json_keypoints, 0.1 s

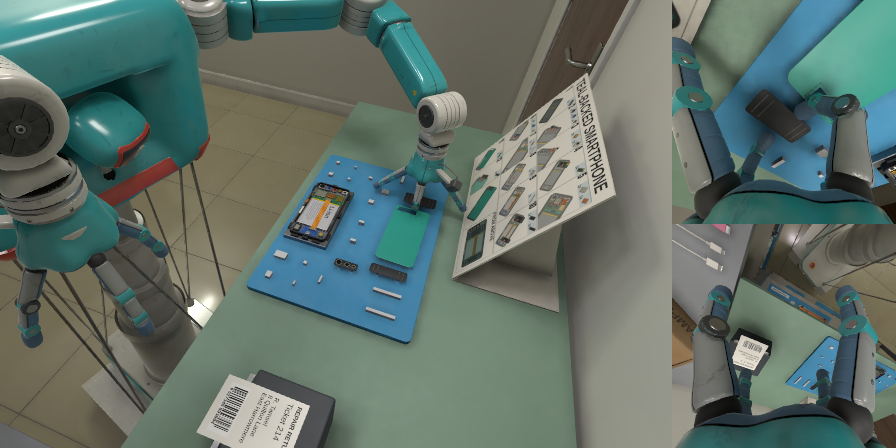R 356 -150 223, 0 0 -100, 0 100 0, 126, tips 0 -73 123, 72 0 123, 0 72 123, -72 0 123. L 478 443 18, 1 0 -100, 27 -96 1, 35, tips 0 24 111, 96 0 109, 0 -24 111, -96 0 109. Camera 692 -221 592, -38 60 -70, 81 59 6
{"right": {"points": [356.2, -149.8, 343.3, 355.8, -222.8, 223.3, 356.1, -76.7, 223.2], "thumb": [0.0, -72.6, 123.2], "index": [72.4, 0.0, 123.3], "middle": [0.0, 72.4, 123.3], "ring": [-72.4, 0.0, 123.3]}, "left": {"points": [476.9, 443.3, 137.7, 485.3, 416.7, 17.9, 470.3, 469.2, 17.6], "thumb": [0.0, 23.8, 111.5], "index": [96.0, 0.0, 108.5], "middle": [0.0, -24.2, 111.4], "ring": [-96.2, 0.0, 108.6]}}

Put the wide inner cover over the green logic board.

{"right": {"points": [355.9, -149.8, 343.3, 355.6, -222.9, 223.3, 355.8, -76.8, 223.3]}, "left": {"points": [476.8, 443.2, 136.0, 485.1, 417.2, 16.2, 470.5, 468.4, 15.9], "thumb": [0.0, 22.8, 110.4], "index": [96.0, 0.0, 108.4], "middle": [0.0, -23.2, 110.4], "ring": [-96.3, 0.0, 108.9]}}
